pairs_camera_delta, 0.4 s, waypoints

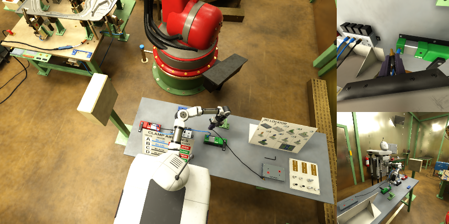R 364 140 1533, -38 66 64, 92 19 34, 13. Base. Camera 1615, -2 -40 -92

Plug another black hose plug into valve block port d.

position x=-90 y=+7 z=+19 rotation rx=-18.5 ry=+15.4 rz=+10.9 grip=-13 | base forward=+0 left=+0 turn_left=+0.0
